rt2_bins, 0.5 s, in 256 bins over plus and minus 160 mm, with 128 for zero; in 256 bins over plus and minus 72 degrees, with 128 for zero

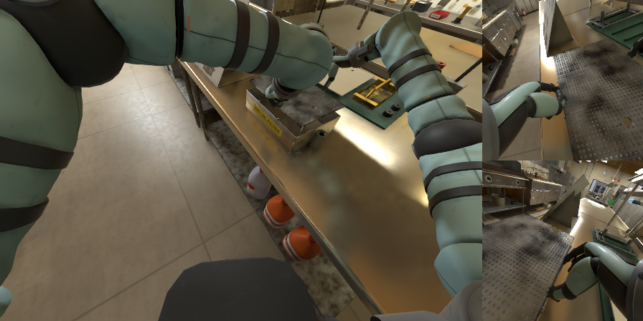R 674 -289 980, -19 38 -91, 90 44 0, 33, tips 11 8 104, 13 71 105, 5 37 62. L 551 -156 986, 8 -45 -89, -73 -64 26, 0, tips 28 -66 79, 23 -92 102, 5 -34 54. Base. Camera 183 -8 1284, 56 -5 -83, -6 -100 1

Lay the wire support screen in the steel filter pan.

0 128 128 123 128 128 128 154 129 128 128 128 127 128 128 128 128 127 128 122 128 128 128 255 128 128 128 129 127 127 128 128 128 128 128 128
